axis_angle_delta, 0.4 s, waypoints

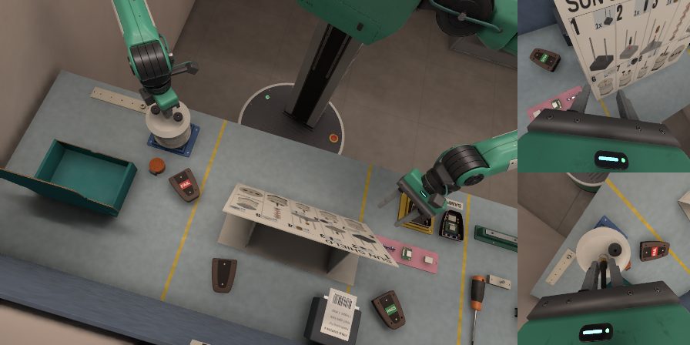R 551 -254 178, 0 1 -100, 38 92 1, 20. L 465 398 202, 54 -19 -82, -32 -95 1, 50. Base. Camera 849 134 1030, -32 -9 -94, -54 84 11

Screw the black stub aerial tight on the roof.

right position: 0.0 0.0 0.0; rotation: 0.00 -0.01 1.00 18.4; gripper: 0.0
left position: 0.0 0.0 0.0
base: 0.0 0.0 0.0
